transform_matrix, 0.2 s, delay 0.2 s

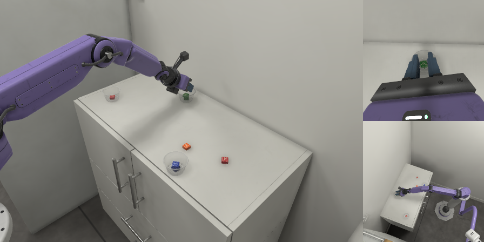R 764 240 861, 74 18 -65, 24 -97 0, 24. Camera 105 -434 1415, 54 58 -61, 73 -68 0
matrix: 0.629 0.236 0.741 0.764 0.151 -0.972 0.182 0.240 0.763 -0.003 -0.647 0.861; gripper: 0.024

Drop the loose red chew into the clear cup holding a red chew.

matrix: 0.669 0.105 0.736 0.747 0.066 -0.994 0.082 0.201 0.741 -0.007 -0.672 0.873; gripper: 0.034
